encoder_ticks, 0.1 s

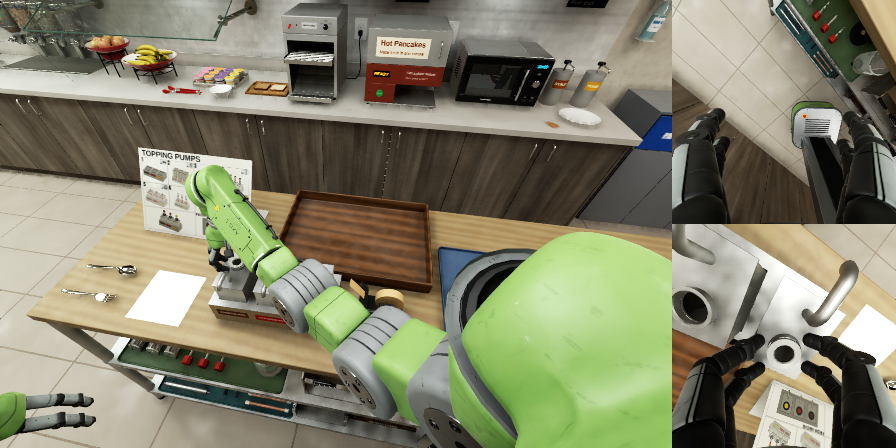R joints -9 38 25 45 130 135 62, 657 -109 173, 3 1 -100, 24 97 2, 41, tips 19 -28 147, 18 29 146, -18 28 147, -18 -31 147. L joints 17 -19 86 49 64 -153 137, 470 318 189, 0 0 -100, 0 -100 0, 126, tips 18 74 147, 18 -74 147, -18 -74 147, -18 74 147. Torso joints 834. Base. Head -35 45. Camera 102 -46 804, 58 -41 -71, -57 -82 0
1951,2481,2338,2556,3531,3581,2756,41,19,-28,147,18,29,146,-18,28,147,-18,-31,147,2244,1828,3022,2600,2776,310,3604,126,18,74,147,18,-74,147,-18,-74,147,-18,74,147,834,0,0,2048,1650,2559

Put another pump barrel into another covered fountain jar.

1951,2481,2339,2556,3531,3582,2756,38,19,-27,146,18,27,146,-18,28,147,-18,-28,146,2244,1827,3022,2600,2776,310,3604,126,18,74,147,18,-74,147,-18,-74,147,-18,74,147,834,0,0,2048,1650,2559
